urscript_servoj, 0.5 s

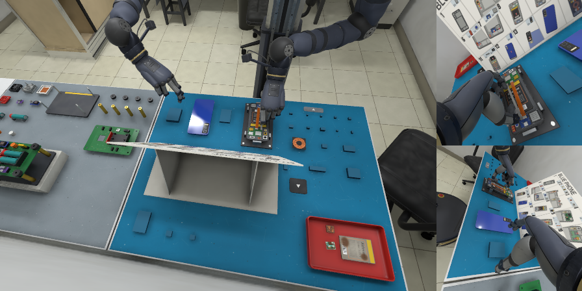R joints -17 53 2 107 85 -69 -68, 353 -332 113, 0 1 -100, 29 96 1, 94, tips 15 -8 124, 24 101 126, 6 102 125, -10 40 66, -21 39 60. L joints -12 8 -50 110 -34 -73 61, 325 1 39, 2 -7 -100, -99 -12 -1, 25, tips 16 -19 106, 16 -75 108, 6 -44 74, -10 -41 66, -21 -39 59. Torso joints 843. Base. Camera 803 6 649, -46 -18 -87, -27 96 -5
servoj([-0.2919, 0.9235, 0.0302, 1.8677, 1.4902, -1.1969, -1.1952]) # right
rq_move(4) # right
set_thumb([0.015, -0.008, 0.124]) # right
set_index([0.024, 0.101, 0.126]) # right
set_middle([0.006, 0.102, 0.125]) # right
set_ring([-0.010, 0.040, 0.066]) # right
set_little([-0.021, 0.039, 0.060]) # right
servoj([-0.2058, 0.1322, -0.8663, 1.9172, -0.5934, -1.2777, 1.0608]) # left
rq_move(188) # left
set_thumb([0.016, -0.019, 0.106]) # left
set_index([0.016, -0.075, 0.108]) # left
set_middle([0.006, -0.044, 0.074]) # left
set_ring([-0.010, -0.041, 0.066]) # left
set_little([-0.021, -0.039, 0.059]) # left
set_torso([0.843])
set_base([0.000, 0.000, 0.0000])

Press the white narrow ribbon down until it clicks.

servoj([-0.2890, 0.9232, 0.0280, 1.8668, 1.4892, -1.1975, -1.1939]) # right
set_thumb([0.015, -0.009, 0.124]) # right
set_ring([-0.010, 0.041, 0.066]) # right
servoj([-0.2072, 0.1274, -0.8576, 1.8663, -0.6013, -1.2424, 1.0898]) # left
set_middle([0.006, -0.044, 0.073]) # left
set_little([-0.021, -0.039, 0.060]) # left
set_base([0.000, 0.000, 0.0001])
